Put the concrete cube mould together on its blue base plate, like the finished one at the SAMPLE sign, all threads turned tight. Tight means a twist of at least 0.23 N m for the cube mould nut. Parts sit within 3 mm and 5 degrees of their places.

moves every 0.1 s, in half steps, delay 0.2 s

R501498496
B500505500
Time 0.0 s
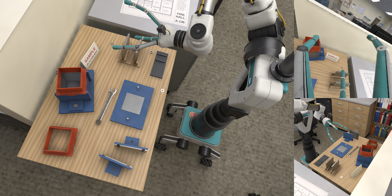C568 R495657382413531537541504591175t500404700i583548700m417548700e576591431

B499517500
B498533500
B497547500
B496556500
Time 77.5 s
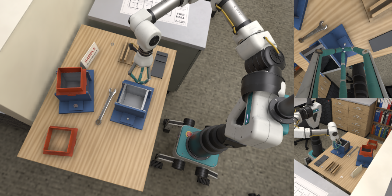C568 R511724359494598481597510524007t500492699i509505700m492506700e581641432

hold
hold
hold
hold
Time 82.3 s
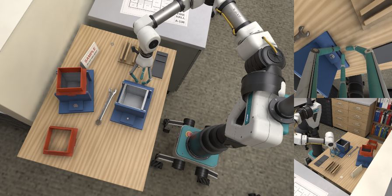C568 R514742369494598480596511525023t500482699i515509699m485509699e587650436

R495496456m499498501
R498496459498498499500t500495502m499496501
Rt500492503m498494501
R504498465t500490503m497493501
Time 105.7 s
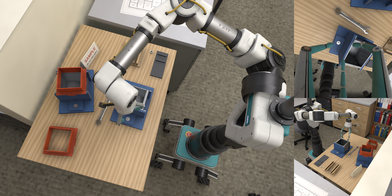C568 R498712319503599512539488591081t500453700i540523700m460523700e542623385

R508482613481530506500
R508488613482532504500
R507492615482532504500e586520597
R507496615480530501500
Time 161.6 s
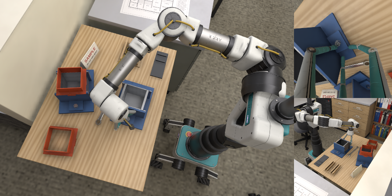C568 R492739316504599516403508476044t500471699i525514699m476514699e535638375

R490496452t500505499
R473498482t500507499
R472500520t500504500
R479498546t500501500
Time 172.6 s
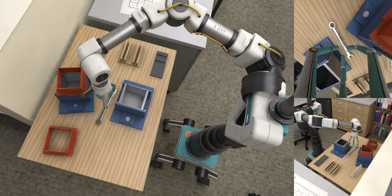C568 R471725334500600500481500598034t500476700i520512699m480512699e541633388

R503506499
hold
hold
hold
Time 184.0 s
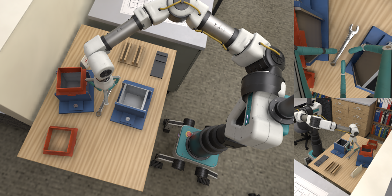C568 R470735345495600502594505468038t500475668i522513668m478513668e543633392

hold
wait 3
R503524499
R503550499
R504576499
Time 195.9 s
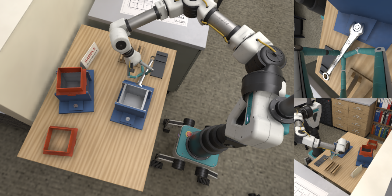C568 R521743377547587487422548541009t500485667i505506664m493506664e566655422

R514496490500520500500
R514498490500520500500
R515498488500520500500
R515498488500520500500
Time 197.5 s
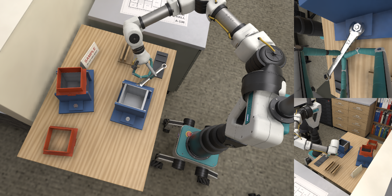C568 R528743371536587466449549571009t500485667i504507664m494507663e580658431

R512498483500518500500
R512498483501518498500
R511498481501518498500e516500508
R511498481501520498500e516498508
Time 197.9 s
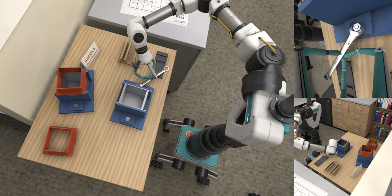C568 R529743369532587463457549576009t500485667i504507664m494507663e584658434

R511498481500520500500e520498509
R511498481500520500500
R510498478502520501500
R510498478502520501500
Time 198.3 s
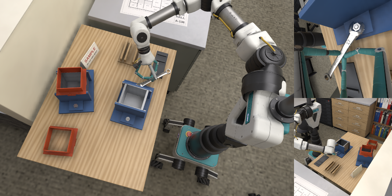C568 R531743367528587459466549580009t500486667i504507663m494507663e587657435

R510498478502520501500
R510498478500520500500
R511498476500518500500t500506498i496492498m503493499
R500498500500494500500t500500502i500495500m500495501
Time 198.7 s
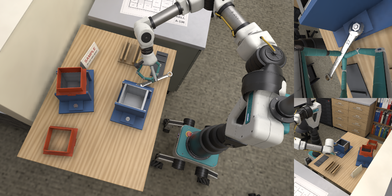C568 R531743364523587456477549584006t500491662i504508664m494508664e591657437

Rt500498503i501495501m499496501
hold
R500498500t500500501
Rt500502500i499496498m502497499
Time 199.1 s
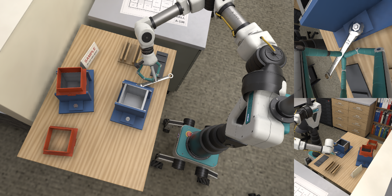C568 R531743365523586456476549584006t500490665i505506666m493507666e591658437

hold
R503500497502498505500
R503504497503498514500
R503508497505498521500
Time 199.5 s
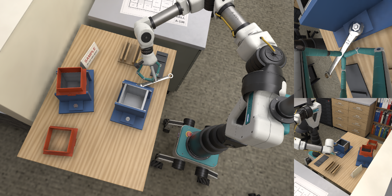C568 R531743365524587456475549583006t500490665i505506667m493507666e591658437

R504512499509500529500
R505510498513500530500
R503508497518500528500
R504506495523500525500
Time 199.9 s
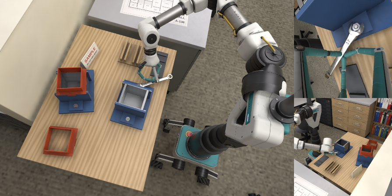C568 R531745365513590459469543585006t500490665i505507667m493507666e595658438

R504506495528502523500t500502500i497494497m502495498
R505504493530502522500t500501501i499495497m501496498
R505500493535502521500t500494502i506499498m494500499
R505496493537502520500t500486504i514504500m487504500e473470492
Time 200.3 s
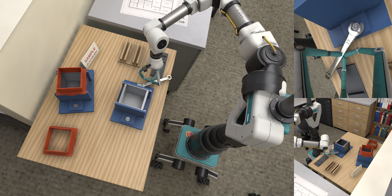C568 R530747366500596471464527589006t500491664i505507668m494508667e598655440

R505490493540504519500t500483504i516505500m485505500
R502486494535504515500t500486503i513504499m488504500
R499484496526504511500t500495500i509503499m493502500
R500486500517502506500t500499500i502501500m498500500
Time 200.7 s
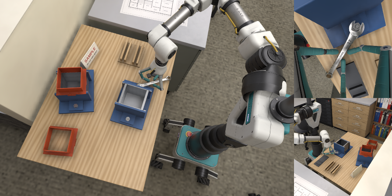C568 R530747367488599491464504593033t500476667i519512668m480512667e594651438

Rt500501500i499500501m501500501
Rt500501500m502500500
hold
hold
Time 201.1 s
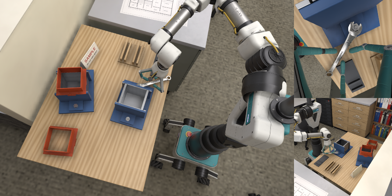C568 R529745368485599501465494594040t500474668i523513668m477513668e590648437

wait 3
R501506496497498497500
R499514496494496494500
R499522497491494490500
R498522499491494490500
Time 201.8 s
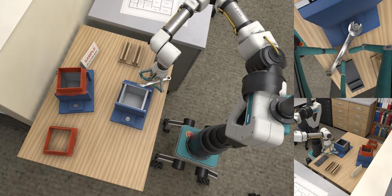C568 R529746368486599500465495593039t500474667i523513668m478513667e589648436

hold
R501506498497498497500
hold
hold
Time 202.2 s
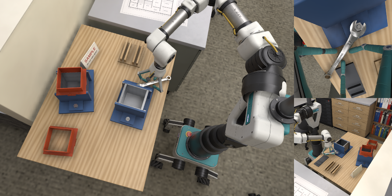C568 R529749367491599495462501592039t500474667i523513668m478513667e589651437

hold
Rt500506500i495497500m505497500
Rt500510500i491495500m509495500
Rt500503499i496498498m503498499
Rt500506497i492495496m508495497
Rt500509494i489493493m510494494
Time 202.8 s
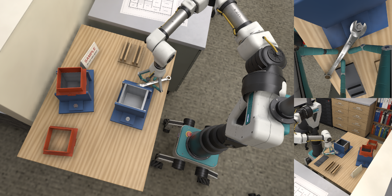C568 R529749367491599495462501592029t500480667i519511668m482511667e589651437

Rt500510495i489493494m511493494
Rt500511495i492493496m508494496
Ri494493497m506494497
hold
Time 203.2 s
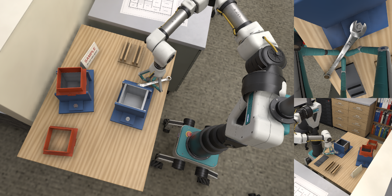C568 R529749367491599495462501592016t500482666i509509664m491508664e589651437

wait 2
R503492499
R503488499
R506478500
R508470501
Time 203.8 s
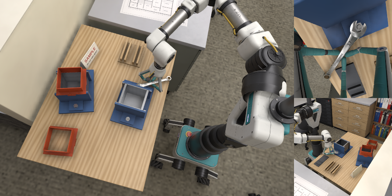C568 R529749367491599495462501592014t500483666i508509664m492508664e590651437

R509460503
R511458504
R509466503
hold
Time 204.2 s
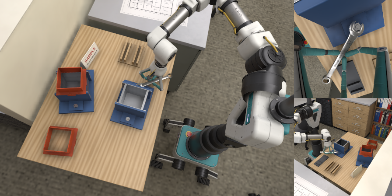C568 R530745368491599495462501592014t500483666i508509665m493508664e591649437

hold
hold
hold
hold
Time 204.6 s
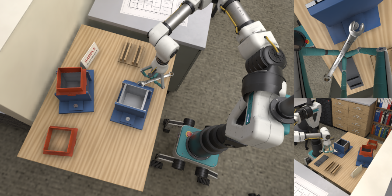C568 R531741368491599495462501592013t500483666i507509664m493508664e593648438

hold
hold
hold
hold
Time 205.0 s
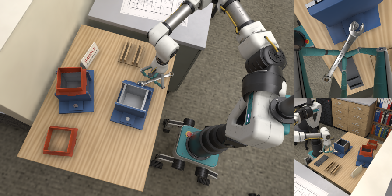C568 R531741368491599495462501592013t500483666i507509664m493508664e593648438

hold
R503480497
R503458497e508480501
R501424498e514466503
R499400496
R497390490499510497500
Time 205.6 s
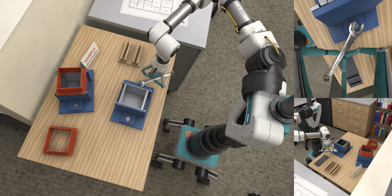C568 R531738368491599495462501592013t500483666i507509664m493508664e593647438

R497392480498520495500
R491410461498532493500
R485430441498540493500
R481450427498546493500e431464462
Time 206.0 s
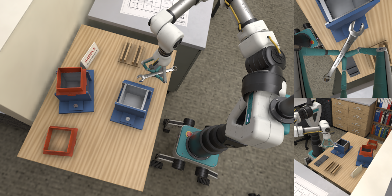C568 R531720367492600494468503595013t500483666i507509664m493508664e594640438

R480462419498548493500e428466459
R479470416498548493500e425470454
R478476413498546493500e425474450
R478482413498546493500
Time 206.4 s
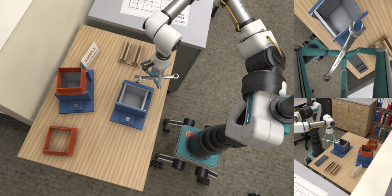C568 R527712355495600495494504600013t500483666i507509664m493508664e583633432

R478484413499546496500
R479486412499546496500
R479488412499546496500
R477492411500546494500
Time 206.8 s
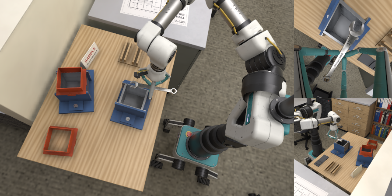C568 R524709341497600496521504598013t500483666i507509664m493508664e570629422

R479496412500548494500
R479498412500548494500e441488428
R479500412499548496500e447486428
R479502412499546496500
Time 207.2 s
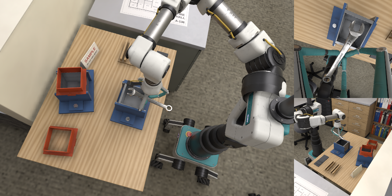C568 R520708327500600497547503588013t500483666i507509664m493508664e558626410

R479506412501546496500
R479510412502546494500
R478512413502546494500
R477518415502546494500
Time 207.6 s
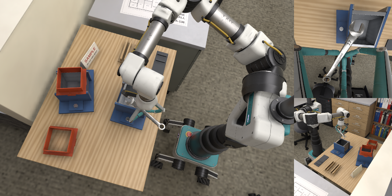C568 R516709312503600497569500572013t500483666i507509664m493508664e548624397

R479524418503546497500
R481534423503548497500
R485548431503546497500
R490572452501536496500
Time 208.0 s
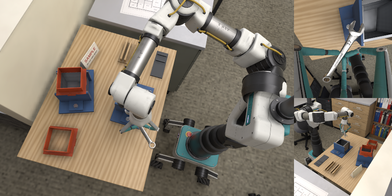C568 R512713298506600498586496551013t500483666i507509664m493508664e541625383

R495592473501524498500e479546465
R497600490500514500500
R501596496500506500500
R501580496
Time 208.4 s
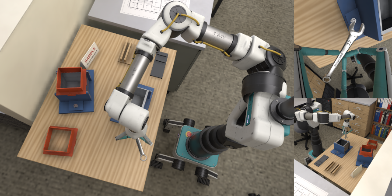C568 R511726290508600498594494532013t500483666i507509664m493508664e536631373

R503562499
R501536498
hold
hold
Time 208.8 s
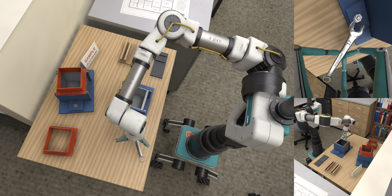C568 R510739290508600498595493530013t500483666i507509664m493508664e534638371

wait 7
R501500498502500501500
R503506499
R502510501
R502512501503502499500
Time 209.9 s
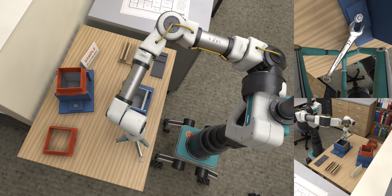C568 R510741290507600498595494531013t500483666i507509664m493508664e534640371

R499512502
R499508504
R495504507
R494500511
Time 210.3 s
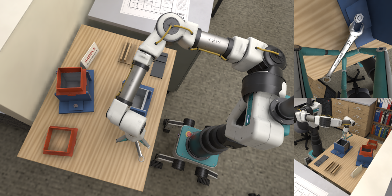C568 R510743291508600499595493530013t500483666i507509664m493508664e534641370

R492500510
R492500510
R492500510
R494500511
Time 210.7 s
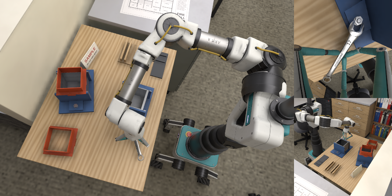C568 R509744293508600499595493530013t500483666i507509664m493508664e534641372

R494500511
R495500509
hold
hold
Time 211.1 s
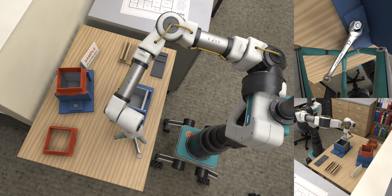C568 R508744295508600499595493530013t500483666i507508664m493508664e534642373

hold
hold
R497496497500506500500
R491496495500512500500
R488496493500518500500
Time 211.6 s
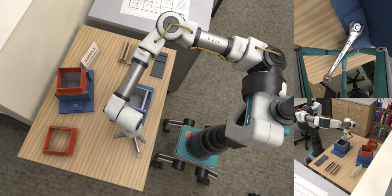C568 R508744295508600499595493530013t500483666i507509664m493508664e534642373

R488498493500520500500
R487498495500520500500
R487498495500518500500
R487498495500518500500
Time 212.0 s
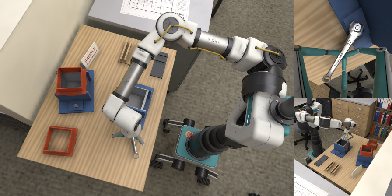C568 R506744295508600499597493522013t500483666i507509664m493508664e534642373

R487498495500520500500
R486496497499520502500
R488496498499520502500
R488496498500520500500
